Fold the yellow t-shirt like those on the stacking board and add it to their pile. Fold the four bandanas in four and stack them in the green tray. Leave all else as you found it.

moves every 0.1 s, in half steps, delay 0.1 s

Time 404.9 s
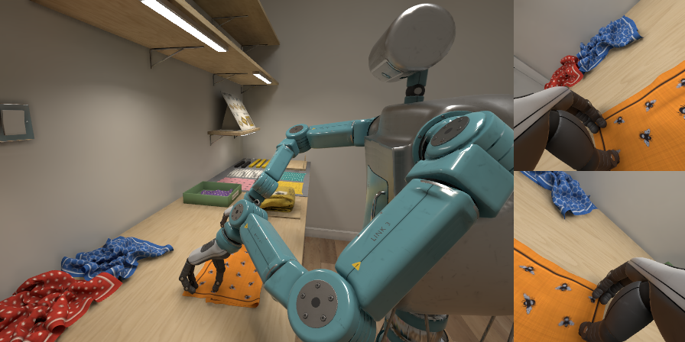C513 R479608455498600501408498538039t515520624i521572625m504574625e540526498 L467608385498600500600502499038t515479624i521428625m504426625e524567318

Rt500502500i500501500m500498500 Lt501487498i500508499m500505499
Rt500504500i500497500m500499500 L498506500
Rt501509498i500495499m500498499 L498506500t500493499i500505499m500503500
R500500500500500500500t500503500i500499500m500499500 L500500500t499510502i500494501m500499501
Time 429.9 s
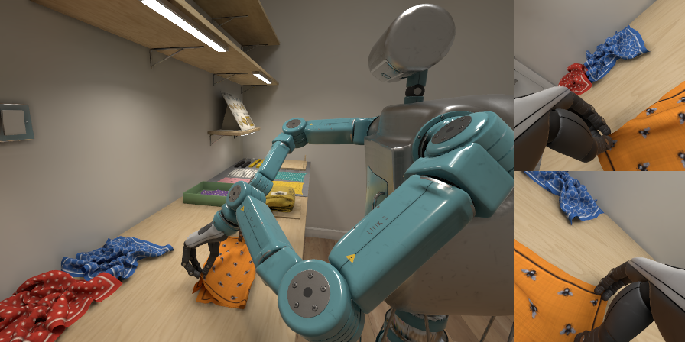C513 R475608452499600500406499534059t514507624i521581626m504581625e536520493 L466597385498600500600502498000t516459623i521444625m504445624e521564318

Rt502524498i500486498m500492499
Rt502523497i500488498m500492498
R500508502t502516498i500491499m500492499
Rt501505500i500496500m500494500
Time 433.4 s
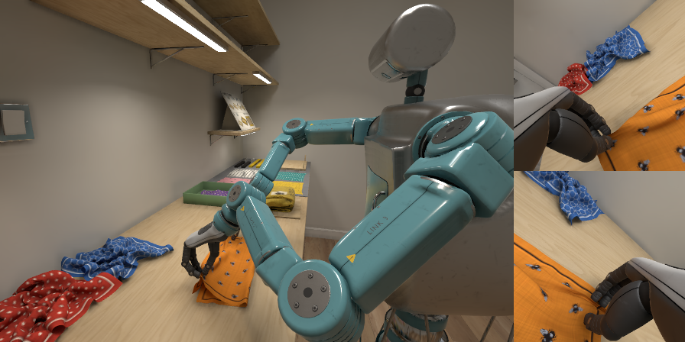C513 R475608452499600500406499534016t515534623i521564625m504566624e536520493 L466597385498600500600502498000t516459623i521444625m504445624e521564318

Rt501512496i499492498m500495499
Rt501512495i500491497m500495499
hold
R502508500t501510496m500496500
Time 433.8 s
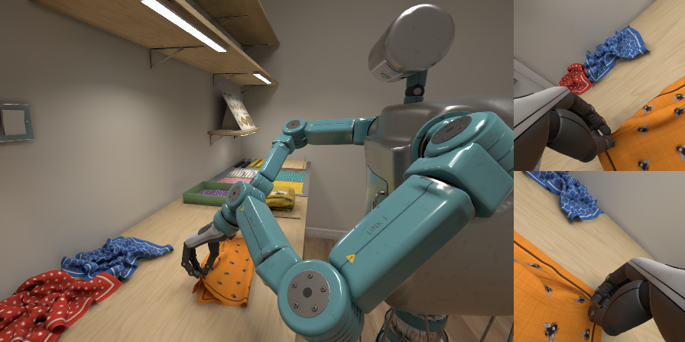C513 R475609452499600500406499534001t516544620i521558623m504560623e536520493 L466597385498600500600502498000t516459623i521444625m504445624e520564318

R502510500t501508497i499493498
Rt500506499i499494499m500497500
Rt500503499i499496499m500499500
Rt500501501i500498500m500500501
Rt500499501i500499500
Rt500497502i500501501m500501501
Rt499496502
Rt499495502i500502501
Rt500497501i500501500
Rt500501500i500498500m500499500
Rt500505498i500495498m500497499
R503510503i500495499
hold
Rm500498500
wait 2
Rt500506498i500495498
hold
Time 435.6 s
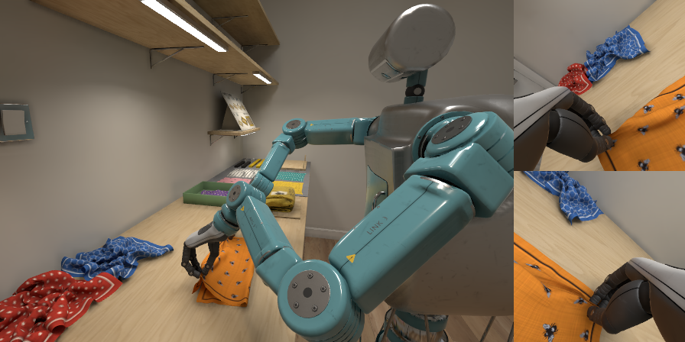C513 R475608452498600500406498534000t516543622i521557624m504558624e536520493 L466597385498600500600502498000t516459623i521444625m504445624e521564318

hold
R502500500
R502498500
R501488502m500498499
R502476500
R500470500
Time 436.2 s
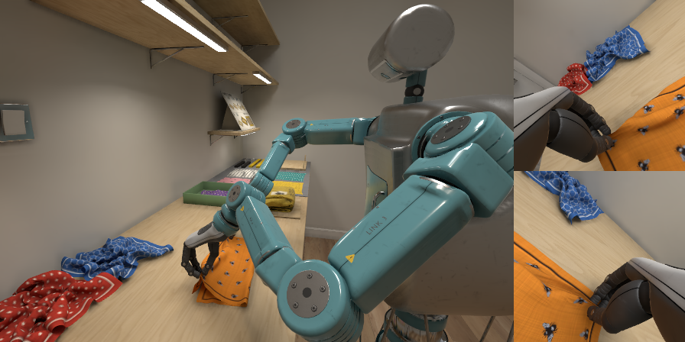C513 R475608452499600500406499534000t516543622i521557624m504558624e536520493 L466597385498600500600502498000t516459623i521444625m504445624e520564318

R500470500
R498468500
R500470500
R500476500
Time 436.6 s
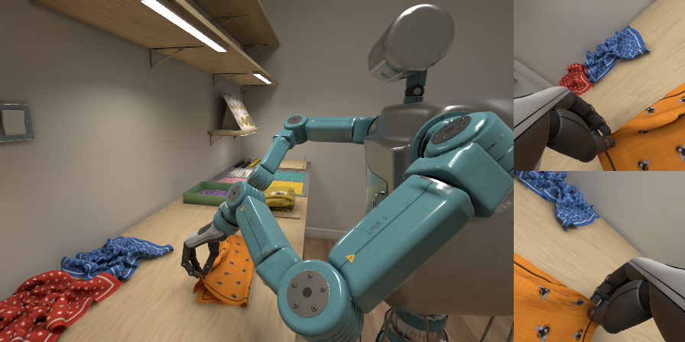C513 R475601452499600500406499534000t516543622i521557624m504558624e537516495 L466597385498600500600502498000t516459623i521444625m504445624e520564318

R500484500e500484500
R500492500
hold
hold
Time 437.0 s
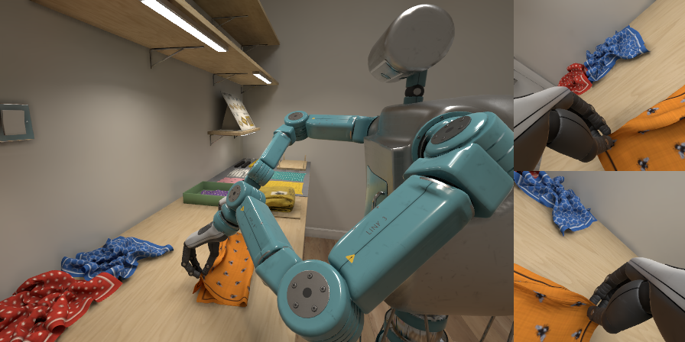C513 R475597452499600500406499534000t516543622i521557624m504558624e537513495 L466597385498600500600502498000t516459623i521444625m504445624e520564318

hold
R502494500 L500494500
R504486499 L500486498500502500500
R506474499501502502500 L499474498500504502500
R511466498501504502500 L497466497501506502500
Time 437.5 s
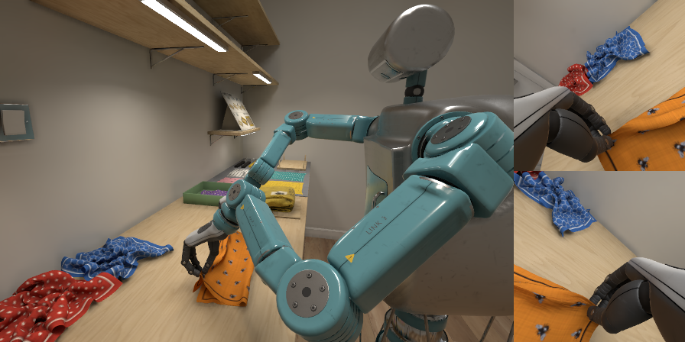C513 R476596452499600500406499534000t516543622i521557624m504558624e537512496 L466596385498600500600502497000t516459623i521444625m504445624e520563318

R513456497501504504500 L497456497501506504500
R515450497501504504500e510468509 L497450495501506504500
R515446497501504504500e511462507 L499446498501508504500
R517446496501504504500 L499446498501508502500
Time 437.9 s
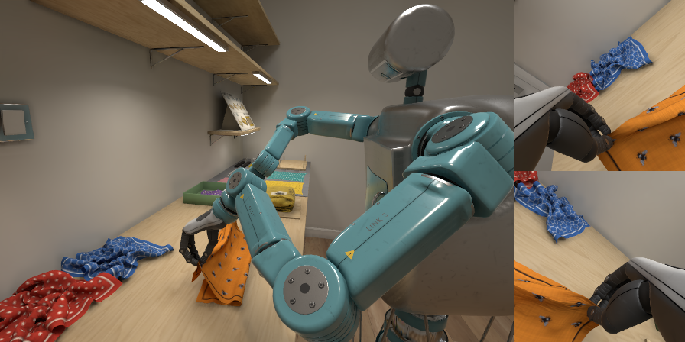C513 R478587452496600501407496536000t516543622i521558624m504558624e539507497 L465587384495600501600505493000t516459623i521444625m504445624e518561317

R517446496501504504500 L496446499501508504500
R517446498501504502500 L496446499501508504500
R517446496501504502500 L496446499501508504500
R517446496503504505500 L496446501501510504500
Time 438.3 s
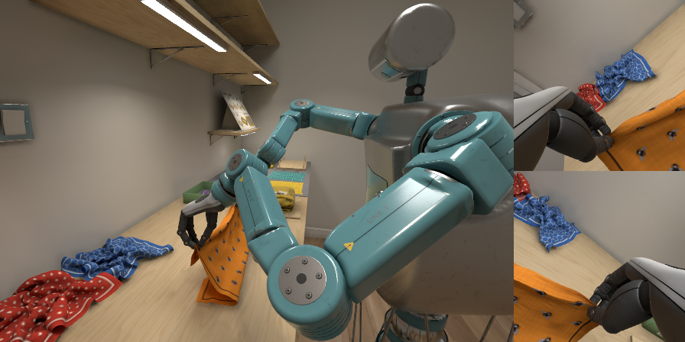C513 R481576451493600502408493539000t516543622i521558624m504558624e542501499 L464576384492600502599508487000t516459623i521444625m504445624e516556316

R515446495503508505500e507464497 L495446503501514504500
R515446495503510505500e506464491 L495446503501516504500
R518448494503512505500e505466489 L492448506503520505500
R518448494505516505500 L487446509505524505500e486472490
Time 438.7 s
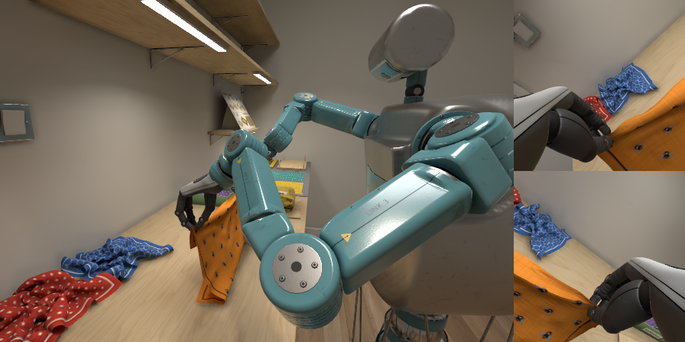C513 R485564450490599504411489543000t516543622i521558624m504558624e544494499 L463564384489599503597511478000t516459623i521444625m504445624e513552315

R518448494505518503500 L482450514503524505500e487470495
R516450494505516503500 L478450515503524507500
R515454495505516503500 L477454519505524505500
R515456495503514505500 L474456523505522505500
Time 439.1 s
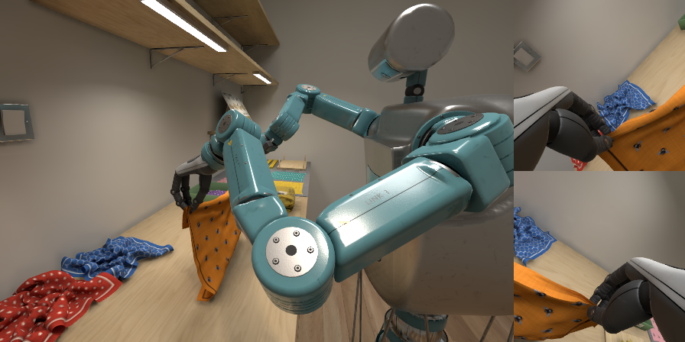C513 R488553449487599509417484553000t516543622i521558624m504558624e544487496 L460553387486599508591516462000t516459623i521444625m504445624e510546314

R514458495503514505500 L472456524503522505500
R514458495503514503500 L472458524503522505500
R514460495505514503500 L471462526503522505500
R514462495505514503500 L469464528503520505500
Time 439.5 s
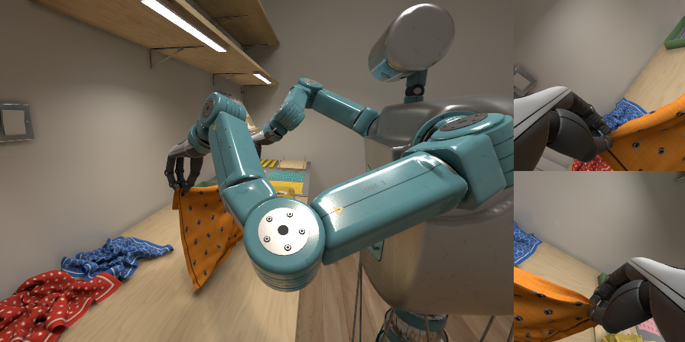C513 R491545449485598513423480561000t516543622i521558624m504558624e544482493 L454544392485598513583520448000t516459623i521444625m504445624e507541317

R514464495503514503500e503474478 L468464529503520505500
R512466495503514503500e508464475 L469464528503520505500
R512470495503512503500e510464476 L472468524503518505500
R509476496503510503500e509468478 L475474521503514505500
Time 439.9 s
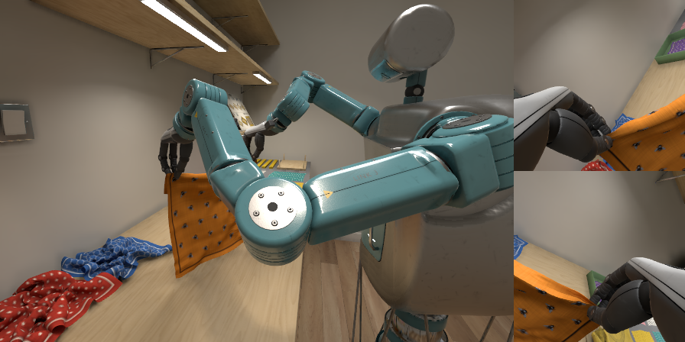C513 R494537448484597517430477568000t516543622i521558624m504558624e545476488 L447537398484597517574523437000t516459623i521444625m504445624e504536323

R507482497501506502500e510474484 L482484516503510503500
R504488499501504502500e509480488 L487488511501506502500
R502494500e506488493 L494494507
R500498500
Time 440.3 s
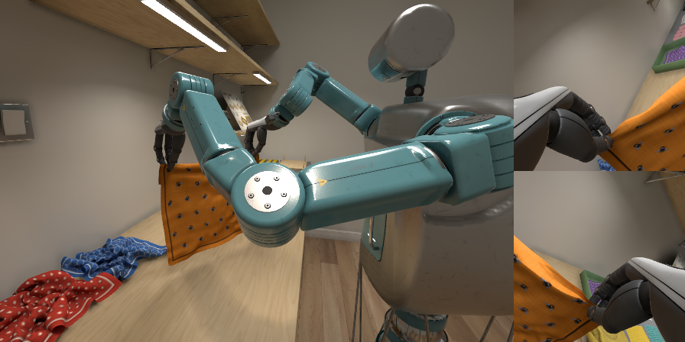C513 R496533447483597519434474571000t516543622i521558624m504558624e547471484 L443533402484597520569526432000t516459623i521444625m504445624e503532327

hold
hold
hold
hold
